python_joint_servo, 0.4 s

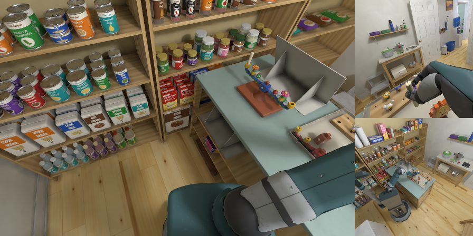R joints 72 38 102 -23 67, 310 -657 198, 71 -40 -57, -49 -87 0, 4, tips 15 33 124, 16 59 126, 7 44 64. Torso joints 687. Base. Head 0 54. Camera 13 172 768, 58 0 -81, 0 -100 0
arm.servo_j([1.260, 0.664, 1.783, -0.402, 1.169])
arm.gripper.move(0.004)
arm.move_thumb(0.015, 0.033, 0.124)
arm.move_index(0.016, 0.059, 0.126)
arm.move_middle(0.007, 0.044, 0.064)
torso.move(0.687)
base.move(0.000, 0.000, 0.000)
head.move(-0.002, 0.951)

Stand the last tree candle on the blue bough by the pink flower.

arm.servo_j([1.123, 0.553, 1.940, -0.446, 1.169])
arm.gripper.move(0.000)
arm.move_thumb(0.017, 0.041, 0.122)
arm.move_index(0.017, 0.051, 0.123)
arm.move_middle(0.007, 0.045, 0.063)
